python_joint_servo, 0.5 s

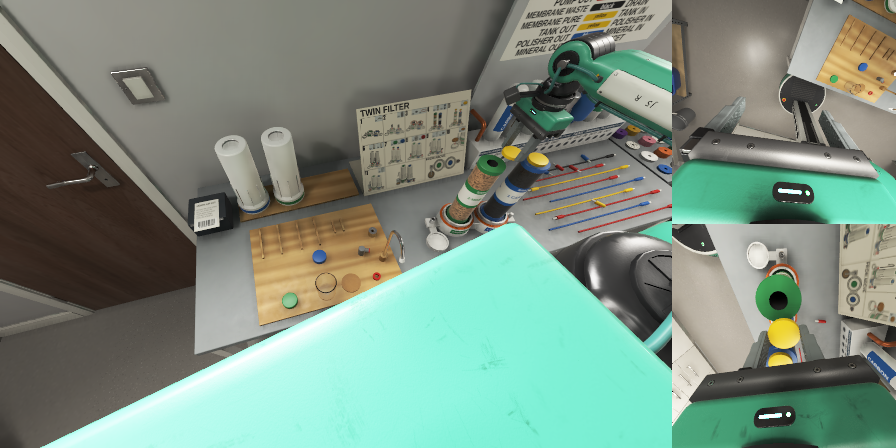R joints 95 101 -95 103 -91 91 -76, 382 -654 316, -1 0 -100, 98 -20 -1, 44. L joints -10 129 34 123 132 -84 46, 403 297 549, 0 0 -100, 0 -100 0, 110. Torso joints 832. Base. Head -25 57. Camera 117 -32 750, 49 -24 -84, -43 -90 0
right.servo_j([1.659, 1.768, -1.659, 1.803, -1.588, 1.584, -1.329])
right.gripper.move(0.044)
left.servo_j([-0.181, 2.250, 0.586, 2.148, 2.306, -1.462, 0.805])
left.gripper.move(0.110)
torso.move(0.832)
base.move(0.000, 0.000, 0.000)
head.move(-0.444, 0.989)

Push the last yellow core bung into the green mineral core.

right.servo_j([1.654, 1.764, -1.658, 1.823, -1.587, 1.580, -1.305])
right.gripper.move(0.035)
head.move(-0.443, 0.988)
